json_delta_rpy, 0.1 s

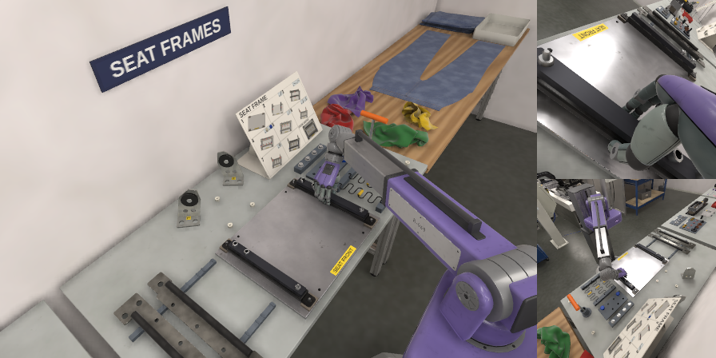R 587 -286 42, -10 1 -99, -6 100 1, 39, tips 15 21 122, 21 75 123, 5 74 123, -13 73 120, -27 72 108. Base. Camera 163 560 999, 48 -56 -68, -79 -62 -4

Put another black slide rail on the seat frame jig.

{"arm": {"position": {"x": 0.4, "y": -0.2, "z": 6.1}, "grip": 0.46, "thumb": {"thumb_x": 0.1, "thumb_y": -3.4, "thumb_z": -0.1}, "index": {"index_x": 0.0, "index_y": 2.7, "index_z": 0.0}, "middle": {"middle_x": 0.0, "middle_y": 2.7, "middle_z": 0.0}, "ring": {"ring_x": -0.1, "ring_y": 2.7, "ring_z": 0.0}, "little": {"little_x": 0.0, "little_y": 3.7, "little_z": -0.5}}}
